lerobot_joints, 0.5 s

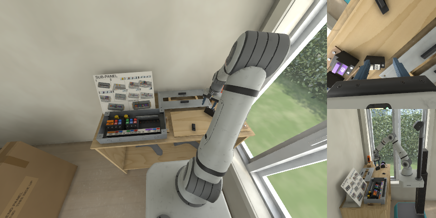R joints 27 26 109 0 46 14, 506 -222 120, -1 1 -100, 65 76 0, 60. Torso joints 545. Base. Head -5 49. Camera 2 143 694, 65 -6 -76, -9 -100 0
{"j1.pos": 26.5, "j2.pos": 26.3, "j3.pos": 108.6, "j4.pos": 0.3, "j5.pos": 45.6, "j6.pos": 14.1, "grip.pos": 55, "t1.pos": 545.5, "forward.pos": 0.0, "left.pos": 0.0, "turn_left.pos": 0.0, "pan.pos": -4.9, "tilt.pos": 49.0}

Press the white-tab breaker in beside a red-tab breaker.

{"j1.pos": 29.9, "j2.pos": 29.1, "j3.pos": 103.8, "j4.pos": -0.3, "j5.pos": 47.5, "j6.pos": 21.2, "grip.pos": 55, "t1.pos": 545.5, "forward.pos": 0.1, "left.pos": 0.0, "turn_left.pos": 0.0, "pan.pos": -4.9, "tilt.pos": 49.0}
